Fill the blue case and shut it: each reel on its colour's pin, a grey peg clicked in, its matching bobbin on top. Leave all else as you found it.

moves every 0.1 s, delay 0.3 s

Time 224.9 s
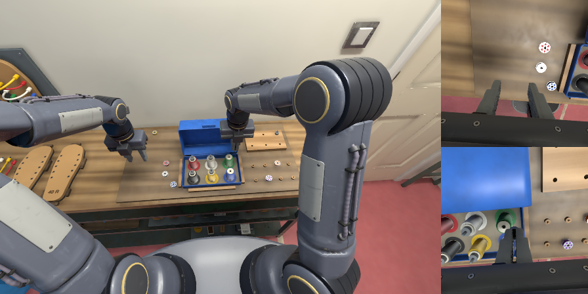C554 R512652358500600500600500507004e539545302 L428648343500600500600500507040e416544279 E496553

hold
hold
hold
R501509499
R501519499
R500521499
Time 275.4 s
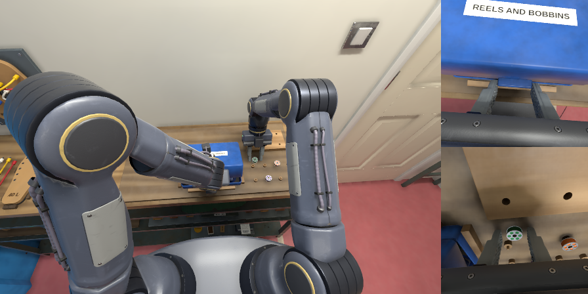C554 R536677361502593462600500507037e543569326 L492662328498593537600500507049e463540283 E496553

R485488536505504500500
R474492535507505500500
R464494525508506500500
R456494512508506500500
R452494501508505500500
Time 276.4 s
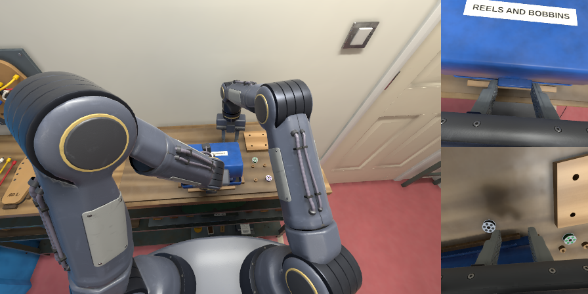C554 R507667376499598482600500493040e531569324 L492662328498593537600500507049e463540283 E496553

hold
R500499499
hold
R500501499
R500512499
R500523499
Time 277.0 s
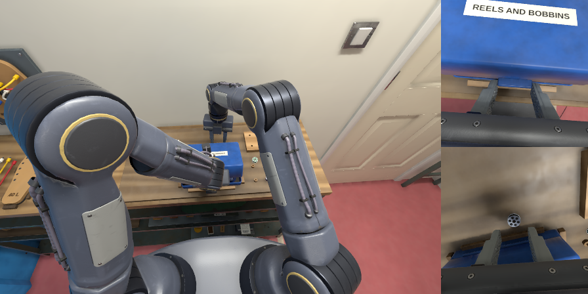C554 R498666375499599486599499490040e524568321 L492662328498593537600500507049e463540283 E496553

R500526499
R500522499
R500513499
hold
hold
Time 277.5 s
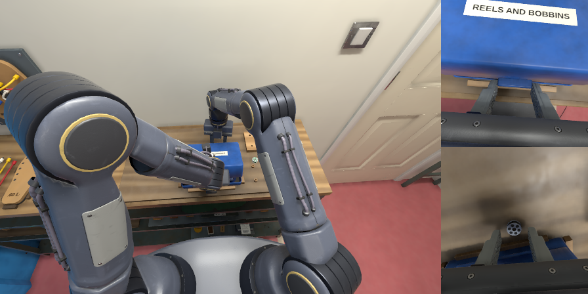C554 R498675375499599486599500490040e523573324 L492662328498593537600500507049e463540283 E496553

R500499499501501500460
hold
R500499499500500500500
hold
hold
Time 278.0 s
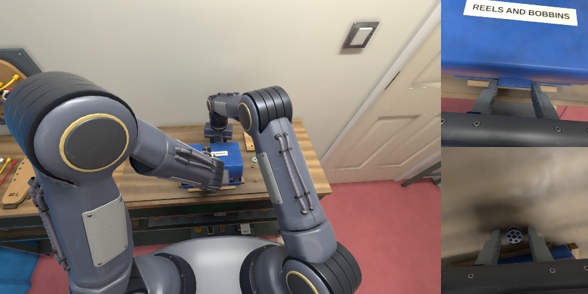C554 R498677375499599487599500489040e523573324 L492662328498593537600500507049e463540283 E496553

hold
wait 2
R503490500
R508480500500499500500
R522477502500498500500
R536479504500497500500
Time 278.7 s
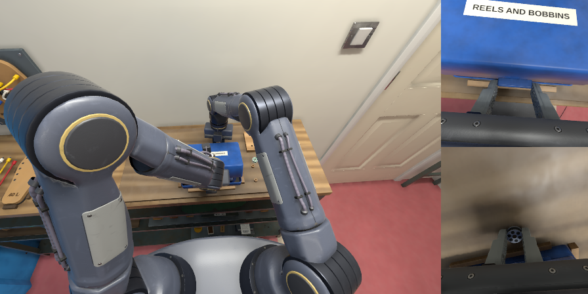C554 R498677375499599486599500489022e523573324 L492662328498593537600500507049e463540283 E496553

R544480506500496500500
R544482505500496500500
R543482500500496500500
R542481495500496500500 L500498501
R537480483500496499500 L499490504498500500500
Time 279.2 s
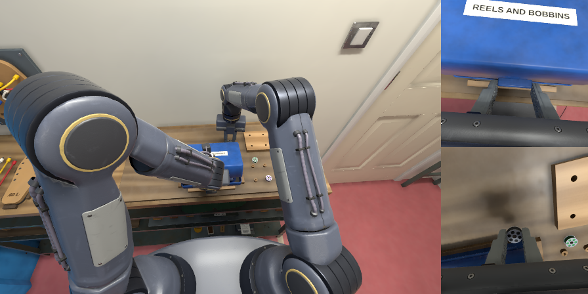C554 R512666377499599487600500494022e532566322 L492662328498593537600500507049e463540283 E496553

R529481470500496499500 L499480509496499500500
R520481462500495500500 L498471515495500500500
R515482459499496500500e512474469 L498467520493500499500
R511486464499497500500 L498468525493500499500
R507490474 L498471528493500499500
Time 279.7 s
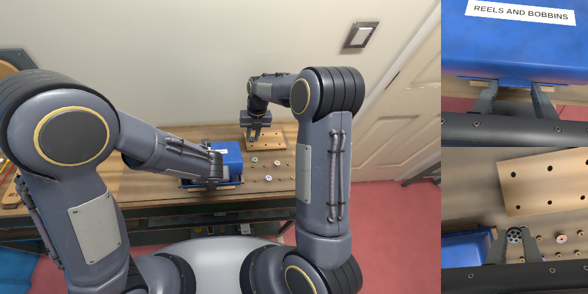C554 R534656369500599487600500502022e548552311 L492657331498595532600500507050e452539284 E496553

R504495486499499499500 L498474533493500499500
L498479534493500499500
R500499499500500500500 L497483537493500499500
L497488538493500499500
L497493538492500500500
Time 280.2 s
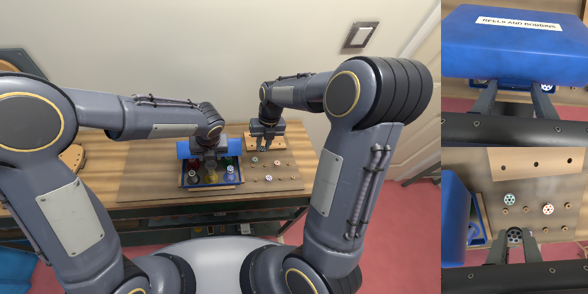C554 R539650355501599486600500507022e551545302 L491642343499598518600500507050e443541288 E496553

L498497538493500500500
L498501534495499499500
L498503526497499500500
L499502514
hold
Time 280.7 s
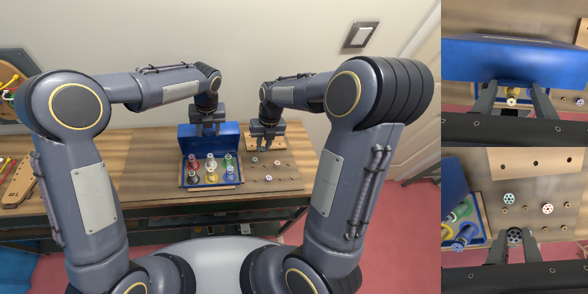C554 R539650355501599486600500507022e551545301 L489636365500600502600500507050e446553305 E496553

L500500500501500500500
hold
L500499500500500500516
hold
L500499499
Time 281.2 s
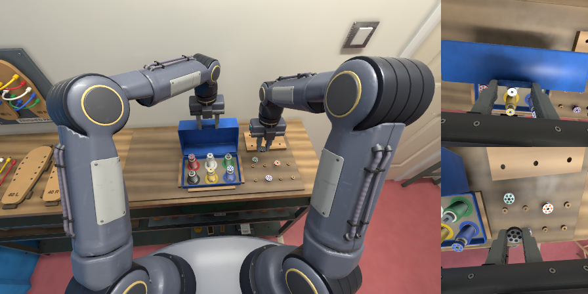C554 R539650355501599486600500507022e551545301 L489637371500600500600500507049e448556308 E496553

hold
hold
hold
R498500498 L500498498
R488499496 L499489498
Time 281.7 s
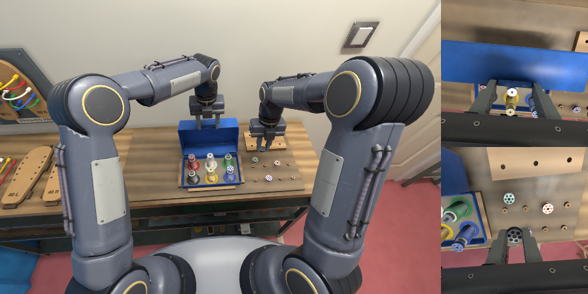C554 R539650355501599486600500507022e551545301 L489637371500600499600500507060e448556308 E496553

R476499493 L494480496501500500474
R463498489 L480482489
R455498487 L465491480
R450498486 L458500477
R449498486 L456507476
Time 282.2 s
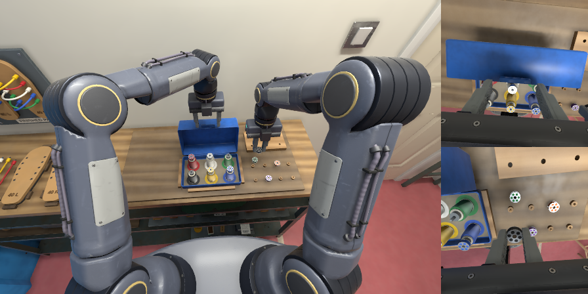C554 R534650354501599486600500507022e549544301 L488632370500600500600500507065e447554306 E496553

R451498486 L457510476
R451499486 L458510476
R451499486 L458510475
R451498486 L458510476499500500500
R451498486 L458509477
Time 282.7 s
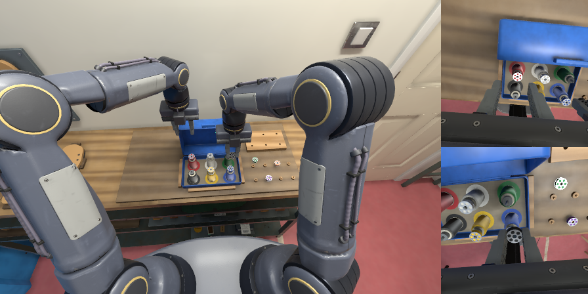C554 R508649347501599486600500507022e537544299 L467633359500600501600500507039e433546293 E496553

R453499487 L459509477
R462502489 L458510476
R474504491 L459510476
R487503495 L467508480
R496500498 L477505486
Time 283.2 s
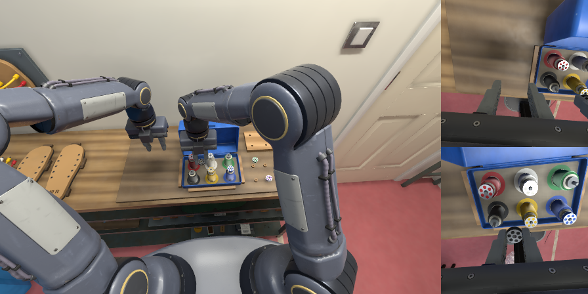C554 R479649339501599486600500507022e521548298 L441640345500600500600500507039e421542278 E496553

L489502493
L497500497
hold
hold
hold
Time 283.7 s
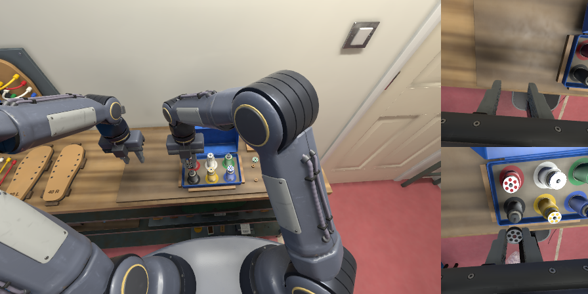C554 R473650338501599486600500507022e519549298 L428643338500600500600500507039e418541273 E496553

hold
R502499500 L502499499
L503499499
R502499499
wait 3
R501508499
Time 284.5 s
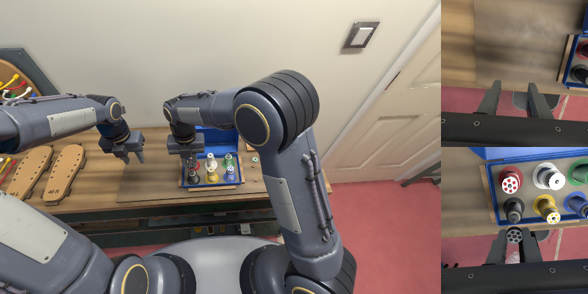C554 R474650338501599486600500507022e519549298 L428643337500600500600500507039e418541273 E496553

R501516500
R501519500
R500517499
R500515499
R501512499
R501506499
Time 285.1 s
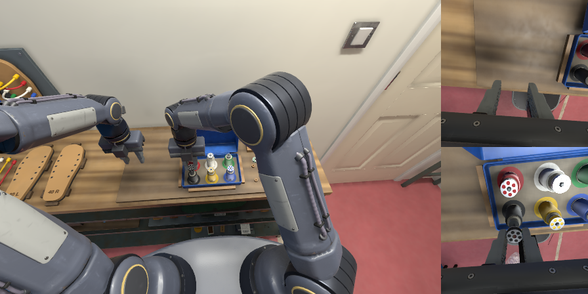C554 R474656338501599486600500507022e517551300 L428643337500600500600500507039e418541273 E496553

hold
R501500499
hold
R501500499500500500515
hold
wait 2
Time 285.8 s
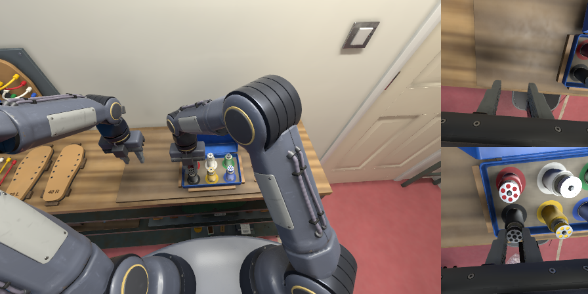C554 R474661338501599486600500507022e515553302 L428643337500600500600500507039e418541273 E496553

R502497499
R503488500
R507480501501500500503
R521480507502500500500
R537485512502500500500
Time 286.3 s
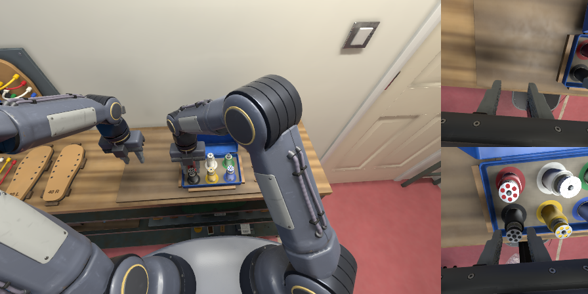C554 R474660338501599486600500507037e516553302 L428643337500600500600500507039e418541273 E496553

R545494515502500501500e524490499
R547500516503500500500
R548503517503500500500
R547503516503500500500
R548504516503500500500
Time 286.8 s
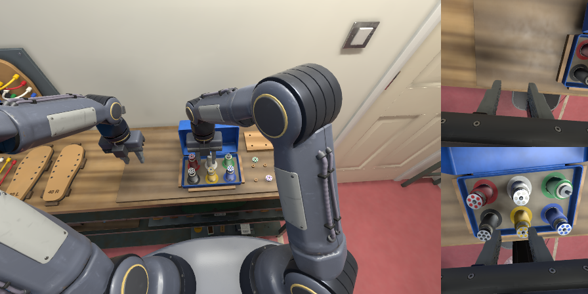C554 R490653344500599490600500507040e525547299 L428643337500600500600500507039e418541273 E496553

R549504516504500500500
R547503516504500500500
R547504516503500500500
R546510516503500500500
R541516514503500500500
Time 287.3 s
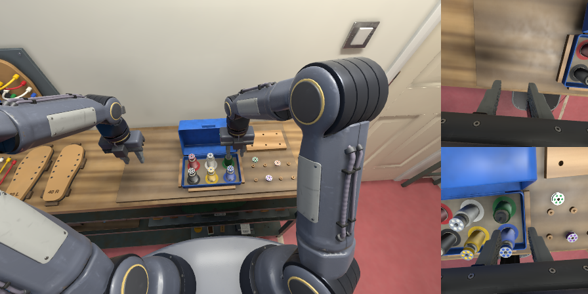C554 R516656353500600496600500507040e539545301 L428643337500600500600500507039e418541273 E496553

R527520508
R513521503
R504514501
hold
R500499499
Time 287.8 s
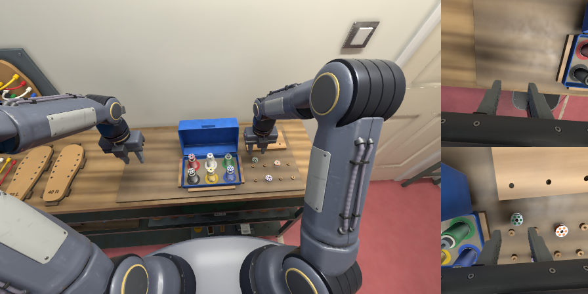C554 R536664360500600500600500507040e548548306 L428643337500600500600500507039e418541273 E496553

hold
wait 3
R499499499
hold
hold
hold
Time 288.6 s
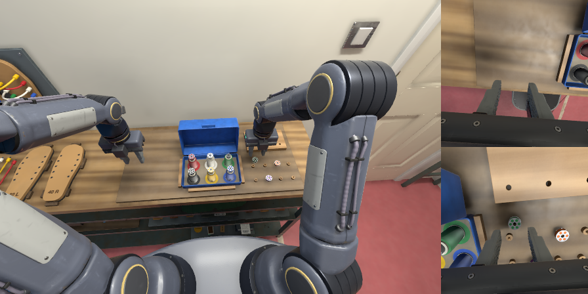C554 R536666361500600500600500507040e548550308 L428643337500600500600500507039e418541273 E496553

R501512499
R501524499
R501526500
R501522499
R501513499
hold
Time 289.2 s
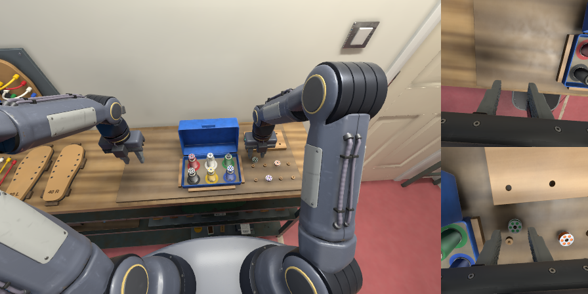C554 R536673361500600500600500507040e547554313 L428643337500600500600500507039e418541273 E496553

R500499499
R500499499501500500460
hold
hold
hold
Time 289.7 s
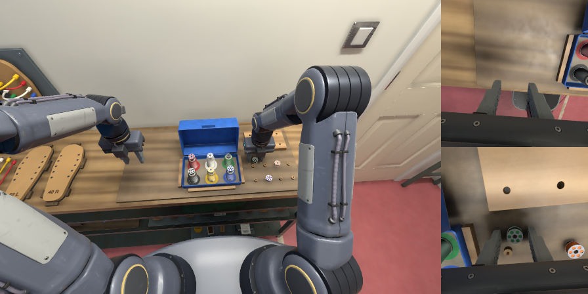C554 R536677361500600500600500507040e546556315 L428643337500600500600500507039e418541273 E496553

hold
hold
hold
hold
R500489499
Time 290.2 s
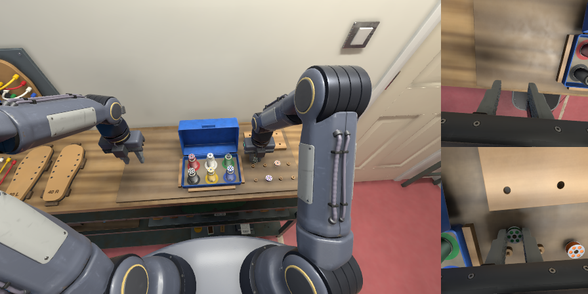C554 R536677361500600501600500507022e546555315 L428643337500600500600500507039e418541273 E496553

R499476499
R492464498
R484457496
R473461495
R465468493
R458475492
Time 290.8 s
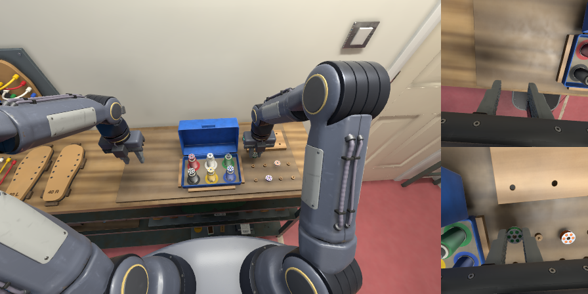C554 R534666360500600501600500507022e547551309 L428643337500600500600500507039e418541273 E496553

R456480492
R463489493
R474494495
R487498497
R496499499
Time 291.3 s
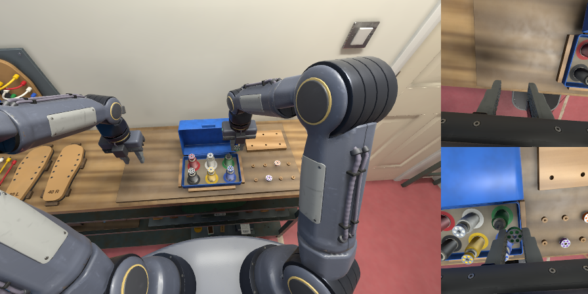C554 R512651357500600501600500507022e538544300 L428643337500600500600500507039e418541273 E496553

hold
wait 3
R502500499
hold
hold
hold
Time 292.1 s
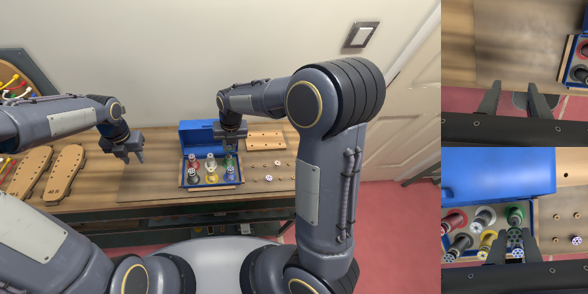C554 R508650356500600500600500507022e537545300 L428643337500600500600500507039e418541273 E496553

R501507500
R500515500
R500519499
R500518499
R501515499
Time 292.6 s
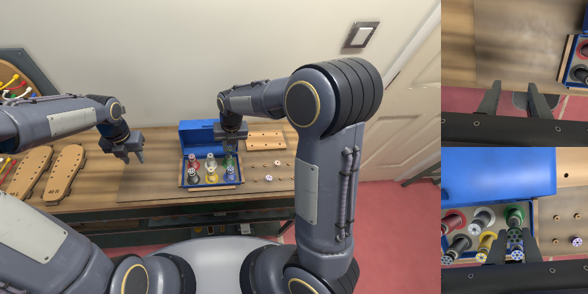C554 R508654356500600500600500507022e536546301 L428643337500600500600500507039e418541273 E496553

R501512499
R501506499
hold
hold
R500500499500500500515
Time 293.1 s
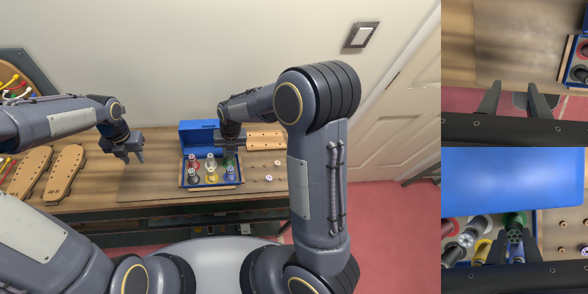C554 R508661356500600501600500507022e534549305 L428643337500600500600500507039e418541273 E496553

hold
hold
hold
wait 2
R501493499
R501481499
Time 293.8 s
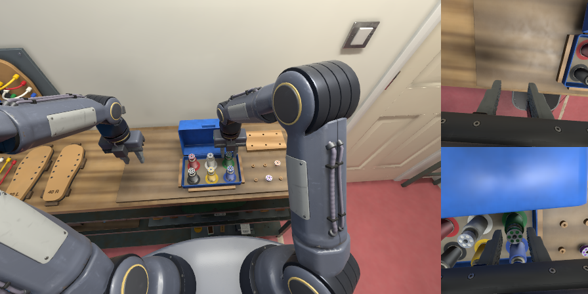C554 R508661356500600501600500507037e534549305 L428643337500600500600500507039e418541273 E496553

R500468500500500500529
R498457502
R494451504
R489449508
R482459514
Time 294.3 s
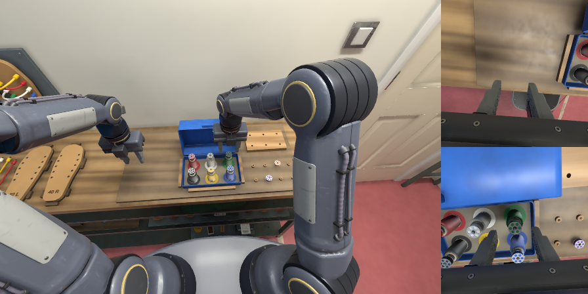C554 R508652356500600500600500507058e536546301 L428643337500600500600500507039e418541273 E496553

R471470522
R467487525
R467502524
R476513518
R490519508
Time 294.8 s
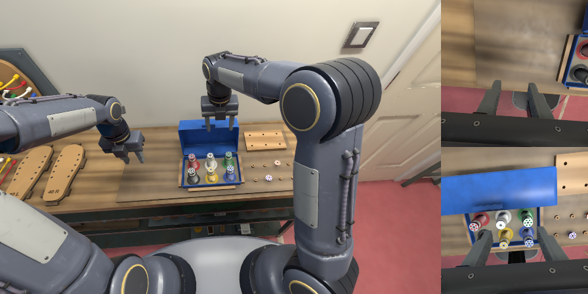C554 R496630366500600500600500507066e532546301 L428643337500600500600500507039e418541273 E496553

R499515500
R502507498
hold
hold
R501499499500500500460
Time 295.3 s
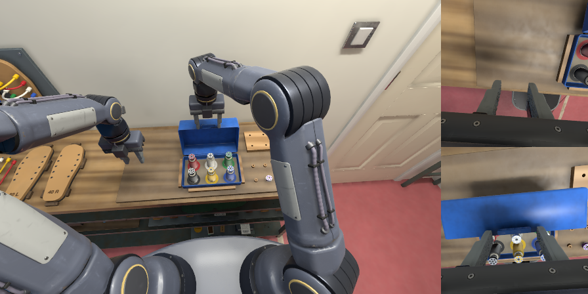C554 R489637371500600500600500507066e526552306 L428643337500600500600500507039e418541273 E496553

R501499499500500500460
R501500499500500500460
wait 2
R500499499500500500460
R501499499500500500490
R501499499500500500490
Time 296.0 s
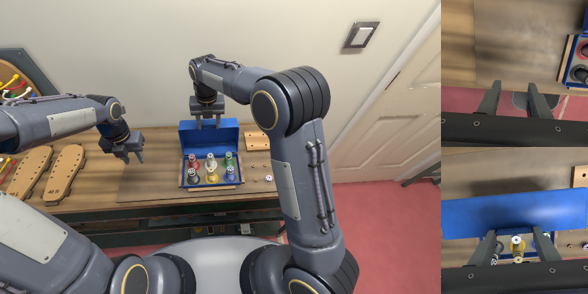C554 R489637371500600500600500507050e526552306 L428643337500600500600500507039e418541273 E496553

R501498493500500500490
R502497481e501489487
R503498467
R504501457
R504507454
R504513456
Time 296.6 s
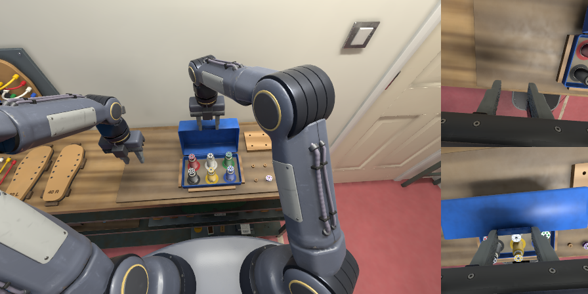C554 R490636366500600501600500507050e527548301 L428643337500600500600500507039e418541273 E496553

R504519458
R503524461
R503529465
R503533470
R502538475
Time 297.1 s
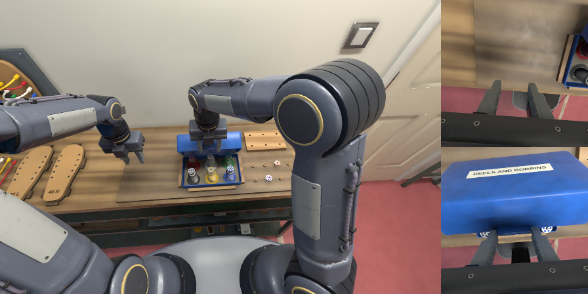C554 R491641345500600501600500507050e531541291 L428643338500600500600500507039e418541273 E496553

R502541480
R501538487
R501533492
R501526496
R501519498
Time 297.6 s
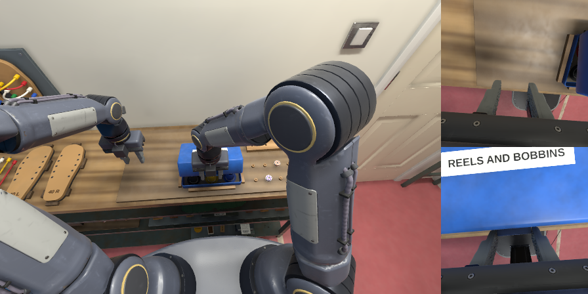C554 R492660329500600500600500507050e527542291 L428643338500600500600500507039e418541274 E496553

R501513499
hold
hold
hold
R501503500
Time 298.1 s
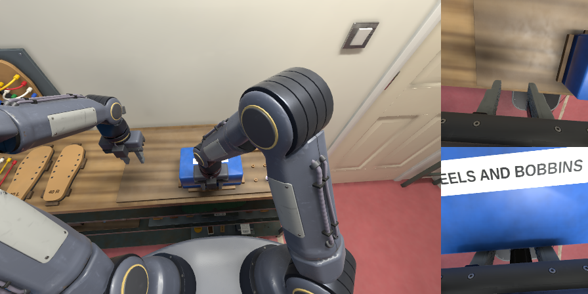C554 R492671327500600501600500507050e520546295 L428643338500600500600500507039e418541274 E496553

R501500500499500500517
hold
hold
R500499500
hold
hold
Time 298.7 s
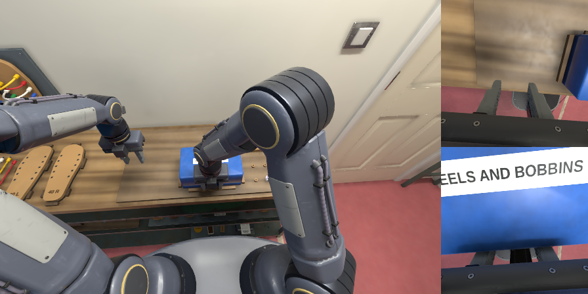C554 R493671327500600500600500507062e521546295 L428643338500600500600500507039e418541273 E496553

R501497499
R501487499
R501473499500500500540
R501459499500500500540
R504451499500500500540
